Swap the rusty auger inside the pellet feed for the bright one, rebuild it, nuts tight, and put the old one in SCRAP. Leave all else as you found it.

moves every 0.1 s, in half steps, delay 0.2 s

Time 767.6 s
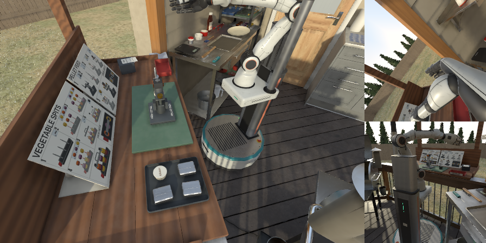C546 R491563560406514469471518594136t521485675i530648677m506649678r482650673l460647646e663567536

hold
Ri499500500m500497500
Ri497500500m500473498r500485502l500497502
Ri494500500m501438479r501441491l502469509
Ri493500499m502425446r502417458l509424494
Rm503449441r503434425l510416453
Rm502480460r502472437l506450436
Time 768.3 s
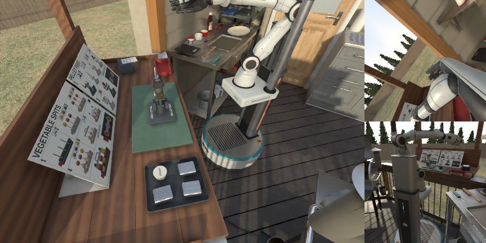C546 R491563560406514469471518594116t521484675i525648677m506596664r483603669l462623654e663567536

Rm501496486r501496470l501489454
Rm500499491l500502481
Rr500500497
Rl501500497 B501503500
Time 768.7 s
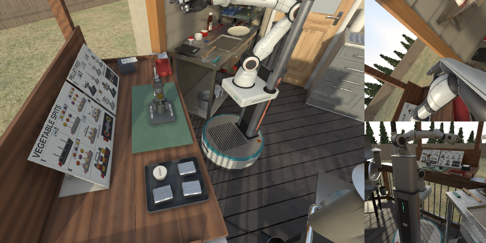C546 R491563560406514469471518594097t521484675i522643678m509562610r485557596l469555588e663567536

Rl501501498 B505512500
B510525500
B515537500
B519546500
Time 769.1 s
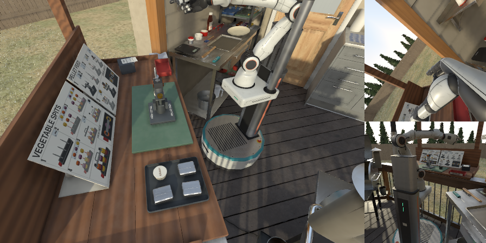C546 R490563557406514468471518594097t521484675i522643678m509562606r485557594l470555585e663567530

B522552500
B523556500
B524558500
B523556500
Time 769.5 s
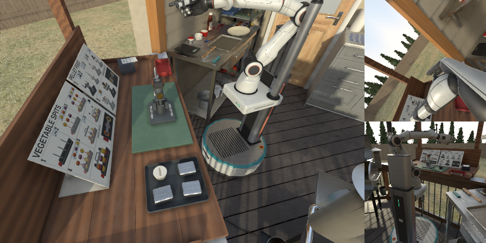C546 R490563534406514468471518594097t521484675i522643678m509562606r485557594l470556585e662567506

B521552500
B518545500
B515536500
R499500506 B511526500
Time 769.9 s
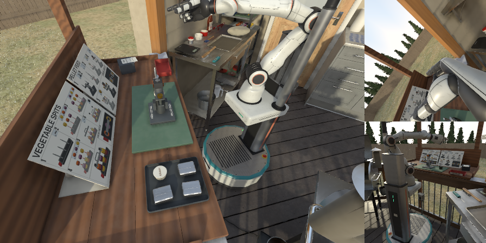C546 R489562508406514469471518594097t521484675i522643678m509562606r485557594l470556585e662567482

B506513500
hold
hold
hold
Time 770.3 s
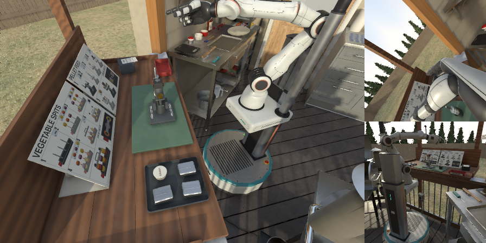C546 R489563499406514469472518594097t521484675i522643678m509562606r485557594l470556585e661567474

hold
hold
hold
R497500500502500499500i500501500
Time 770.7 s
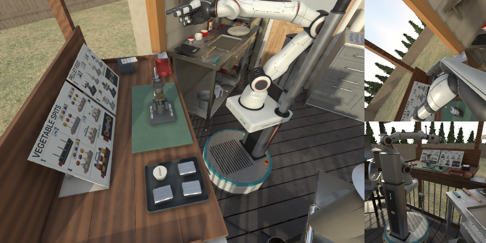C546 R489563499406514469471518594097t521484675i522643678m509562606r485557594l470556585e661567475

R487506497508498494500t500506501i500496500
R473514496515494487500t500511501i500490500
R461520494520492481500t500514501i500488500
R455522490526490478500t500513500i500489500
R454526486528488477500t500513500i500488500
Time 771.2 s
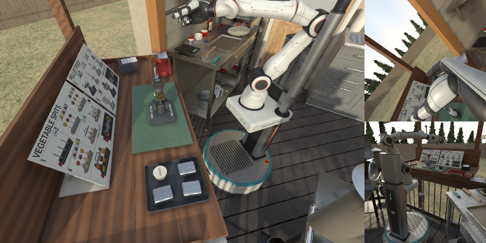C546 R484566498409526467469511594080t522496677i522633678m509562606r485557594l470556585e656564475

R457528483526488478500t500512500i500489500
R460530484526486478500t500512500i500489500
R465530483525486479500t500511500i500489500
R466532479525484479500t500510500i500488500
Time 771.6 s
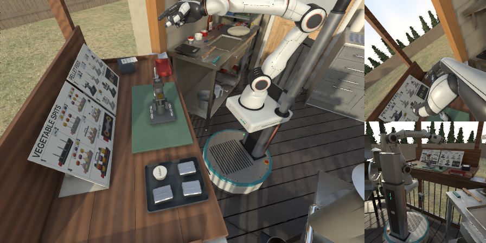C546 R476572495417545466462499593059t522510677i522620678m509562606r485557594l470556585e645559477

R468532477525482479500t500510500i500488500
R469534476523480478500t500510500i500494500
R474534475523480481500t500510500i500495500
R475534474523478481500t500502500i500494499m500500499
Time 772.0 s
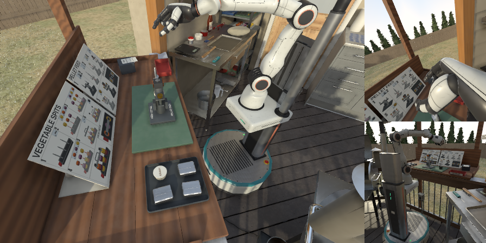C546 R469582490433567467448489585036t522525677i522604678m509561606r485557594l470556585e635557479

R478532471521478482500t501518497i502476495m500500496r500501497l500500497
R481534471521476482500t500503500i499499500m500501500r500501500l500499500
R484534472521476482500t500512498i500492499m500501500r500500499l500500499
R486534470520474483500t499494501i498511502m500500502r500500502l501500501
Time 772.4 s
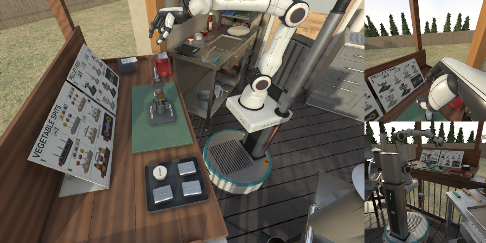C546 R465589484447579469434485574016t522538675i523589676m509561603r486557592l469556583e626556480

R489532468518474485500i499507501
R493530470518474485500
R494530468518472485500
R497530469517470486500
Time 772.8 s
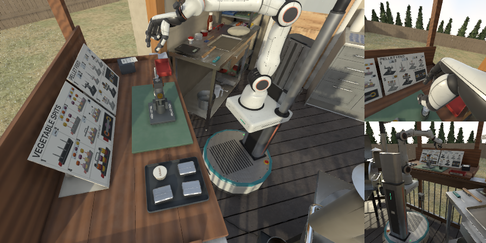C546 R463597478464590474419484557025t521534676i522599678m509562605r486557594l470555584e618555480

R499528467517470489500
R501526467517470489500
R503526466517470489500
R506524466515470487500
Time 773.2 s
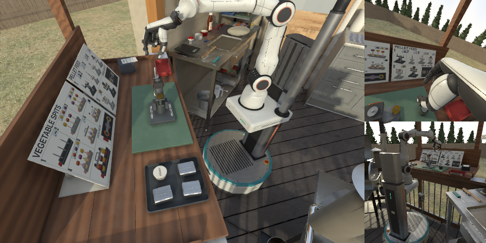C546 R463604471479596481407487536026t521533676i522600678m509562605r486557594l470555584e611555480

R509522467514468488500
R511522467514466491500
R513520468514466491500
R514518467512468493500
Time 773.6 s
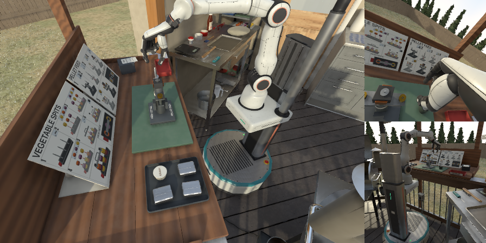C546 R465611463492599491401493508026t521533676i522600678m509562605r486557594l470555584e607556479

R516516469512468493500
R514510476509474495500
R510508484505482496500
R506504492500490497500
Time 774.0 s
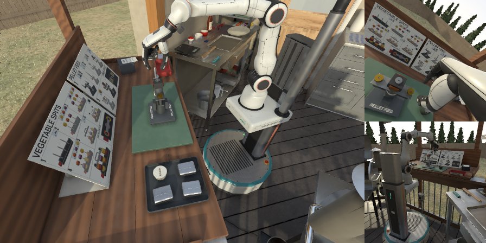C546 R468614457498600499401498486026t521533676i522600678m509562605r486557594l470555584e604556478

hold
R503498503500500500500
hold
R503498500
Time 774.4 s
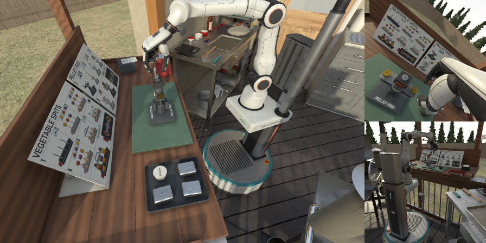C546 R469615456500600500402500480026t521533676i522600678m509562605r486557594l470555584e603557478

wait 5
R504496502
hold
hold
R501500502
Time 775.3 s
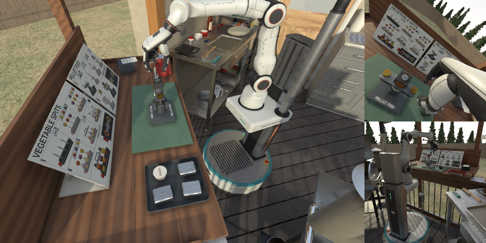C546 R469615456500600500402500480026t521533676i522600678m509562605r486557594l470555584e604556478

hold
R500502500
R499514496
R497532490
R496548485
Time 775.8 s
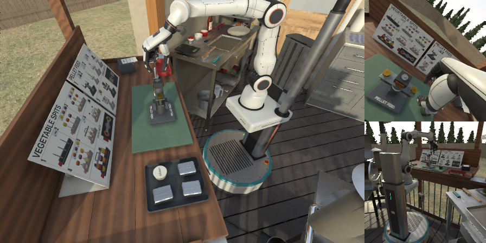C546 R469617455500600500402500480026t521533676i522600678m509562605r486557594l470555584e603556478

R496554485
R498546491
R504534502
R518518531
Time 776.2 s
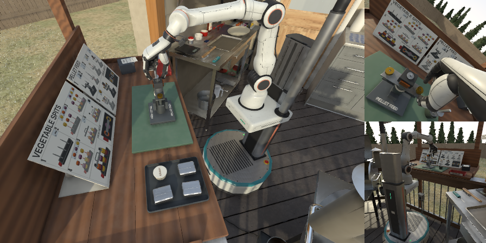C546 R467627453500600500402500480026t521533676i522600678m509562605r486557594l470555584e602557478

R534504547
R534496497
R522498440
R479500453500500497500
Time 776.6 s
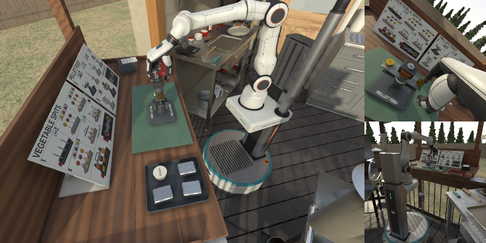C546 R473629455499600500402499480030t521533676i520606679m509562605r486557594l470555584e607556479

R450500503i501492499
R479498549
R532498554i500499500
R549494496
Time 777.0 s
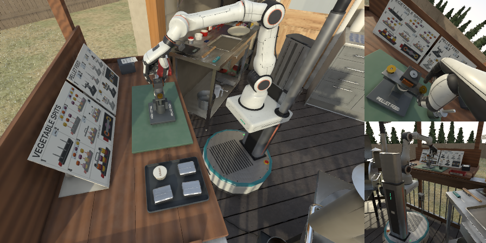C546 R468630457501600500402501480027t521533676i521600678m509561605r486557594l470555584e601557478

R526496437
R478502448
R449502504i501491499
R479500549
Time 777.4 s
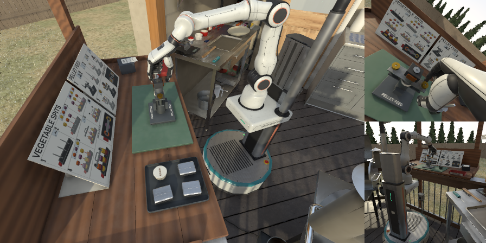C546 R471629450500600500402500480028t521533676i521602678m509561605r486557594l470555584e605556478

R531498555i500499500
R549494496
R527496436
R479502450
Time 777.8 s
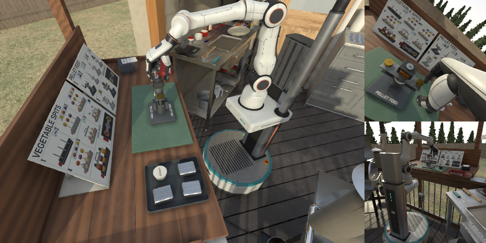C546 R473629457500600499402500480028t521533676i521603678m509561605r486557594l470555584e607556479

R449502504i501491499
R479500549
R531500552i500499500
R547494494
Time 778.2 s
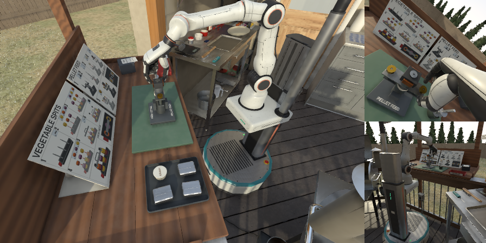C546 R467630455501600500402501480026t521533676i521600678m509561605r486557594l470555585e601557478

R527496438
R479502450
R449502501i501491499
R477500548i500497499
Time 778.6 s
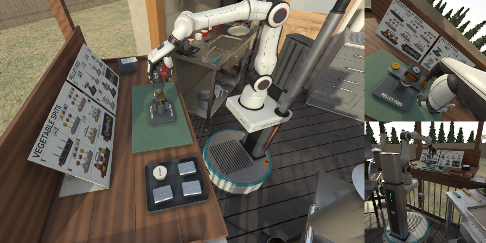C546 R471629451500600500402500480027t521533676i521602679m509561605r486557594l470555585e605556478

R532498554i500499499
R550494497
R527496438i500501500
R478502448
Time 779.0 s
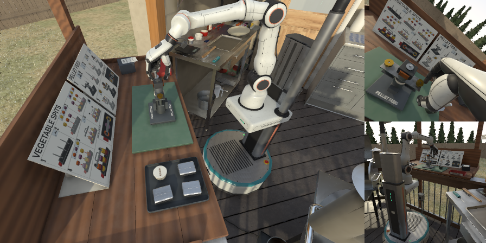C546 R473629456499600499402499480030t521533676i520607678m509562605r486557594l470555585e607556479

R449504498i501491500
R477500548i500497500
R532500554
R549494496
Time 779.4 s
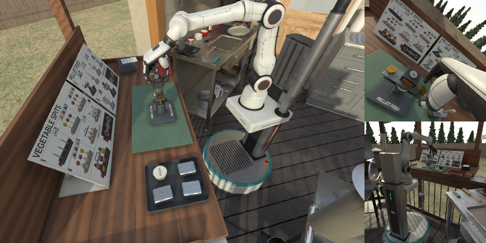C546 R468630457501600500402501480026t521533676i522600678m509561605r486557594l470555585e601557478

R527496438
R478502448
R450502500i501491499
R480500548i500497500
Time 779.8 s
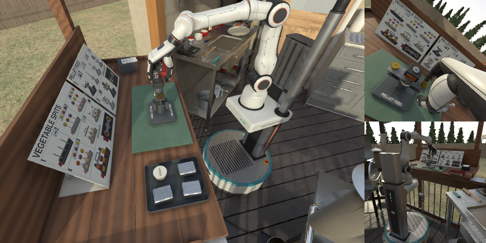C546 R471629451500600500402500480027t521533676i521602678m509561605r486557594l470555585e605556478

R531498552i500499500
R549496496
R527498438
R478502448i501497500
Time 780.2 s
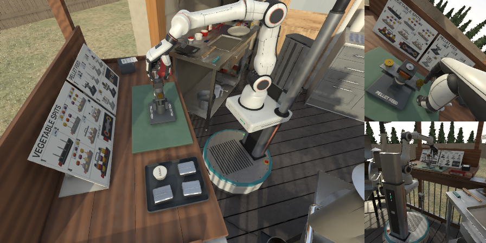C546 R473629455499600499402499480030t521533676i520607679m509562605r486557594l470555585e607556479

R449502501i501491499
R477500548
R531500555i500499500
R549496496
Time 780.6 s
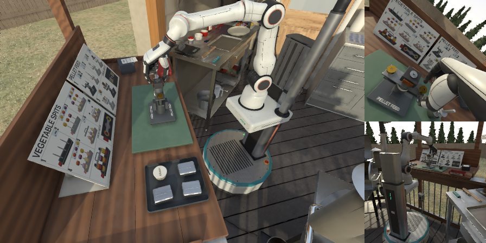C546 R467629455501600500402501480026t521533676i521600678m509561605r486557594l470555585e601557478

R528496437
R488500448
R464502494i501491499
R467500517i500496499
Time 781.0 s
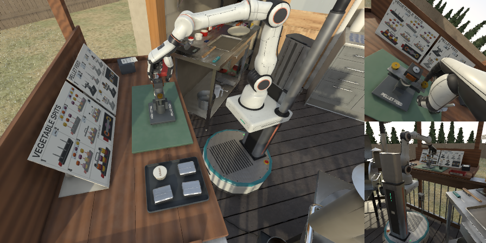C546 R471629451500600500402500480027t521533676i522601678m509561605r486557594l470555585e606556478

R486500509i500499499
hold
Ri500501500
hold
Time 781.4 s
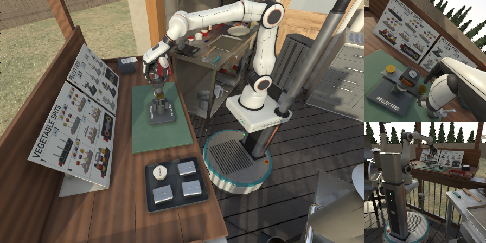C546 R467629453501600500402501480026t521533676i522600677m509562605r486557594l470555585e601557478

R501498502
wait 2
R520498530
R535498549501500502500
R537496500
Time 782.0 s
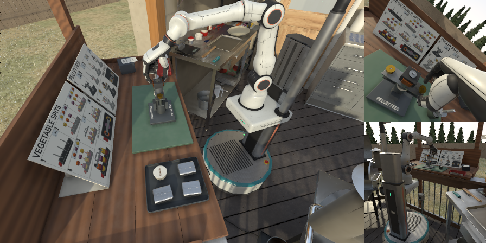C546 R470629457500600500402500480027t521533676i522600678m509562605r486557594l470555585e603557478

R522498440
R480500451
R450500503i501491499
R479500549i500497500
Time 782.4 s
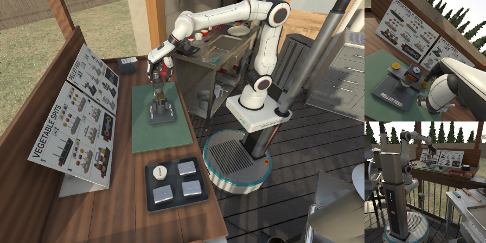C546 R471629450499600501402500480028t521533676i522602678m509561605r486557594l470555585e605556478

R532500554
R549494496
R528496437
R479502450
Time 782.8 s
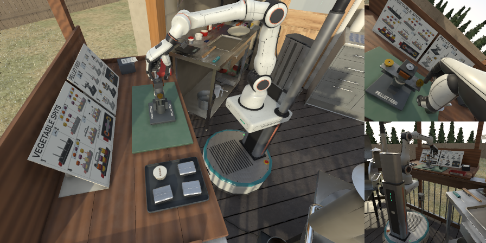C546 R473628457499600500402499480028t521533676i521603678m509561605r486557594l470555584e607556479

R449502501i501491499
R479500549i500497500
R532498554i500499500
R549494496
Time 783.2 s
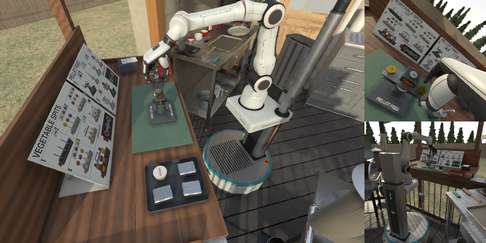C546 R467629455501600501402501480026t521533676i522600678m509561605r486557594l470555585e602557478

R527496438
R479502450
R450502500i501491499
R480500548
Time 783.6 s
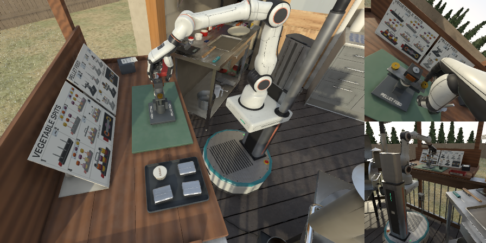C546 R469629451500600501402500480027t521533676i522601678m509561605r486557594l470555585e605556478

R532500554i500499500
R549496496
R527496438i500501500
R478500448i500497499
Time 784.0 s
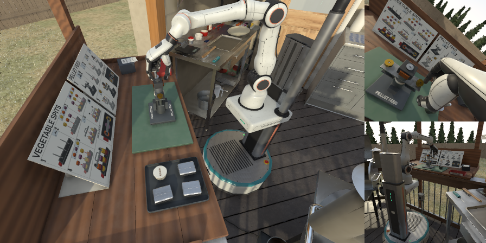C546 R473628457499600500402499480028t521533676i521603678m509561605r486557594l470555585e607556479

R449502501i501491499
R479500549
R532500554i500499500
R549496496
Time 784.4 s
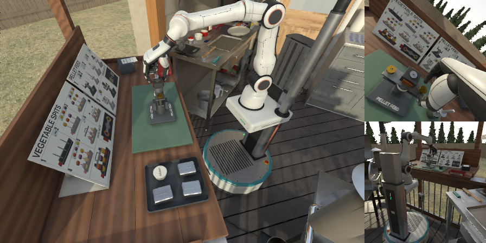C546 R467629455501600501402501480026t521533676i521600678m509561605r486557594l470555585e602557478

R526498437
R479502450
R449502501i502491499
R477498548
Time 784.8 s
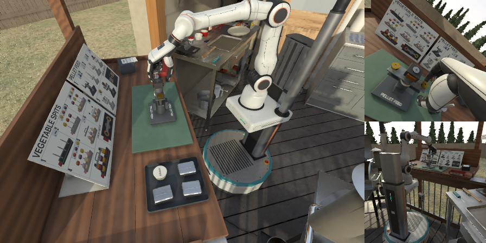C546 R470629451500600501402500480027t521533676i521601678m509561605r486557594l470555585e605556478

R529498554i500499500
R550496497
R528498437
R478502448
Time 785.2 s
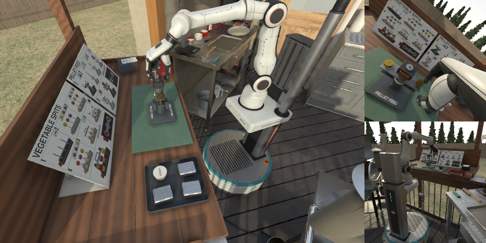C546 R473628457499600500402499480028t521533676i521602678m509561605r486557594l470555584e607556479

R449502501i501491499
R479500549i500497500
R531498552i500499500
R547496494
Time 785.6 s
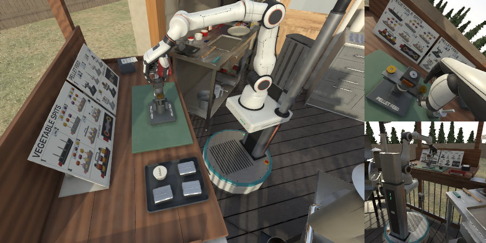C546 R467629455501600501402501480027t521533676i521600678m509561605r486557594l470555585e602557478

R528498437
R479502450
R449502504i501491499
R479500549i500497500
